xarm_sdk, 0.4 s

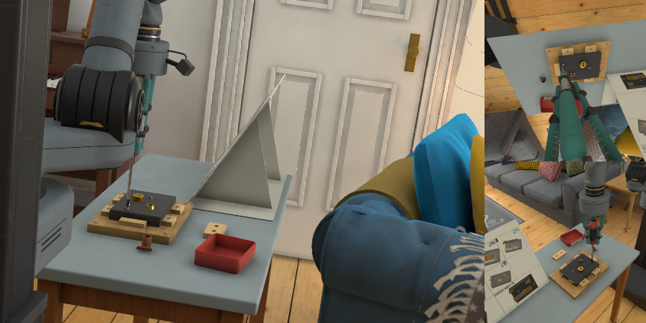R 564 -65 172, -1 0 -100, 80 59 -1, 28. Camera -883 -416 529, 97 9 -24, 13 -98 12
arm.set_servo_cartesian([563.7, -64.5, 171.7, -179.5, -0.4, 126.4])
arm.set_gripper_position(188)

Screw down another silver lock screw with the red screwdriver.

arm.set_servo_cartesian([565.1, -63.9, 168.4, -179.6, -0.5, 126.7])
arm.set_gripper_position(2)
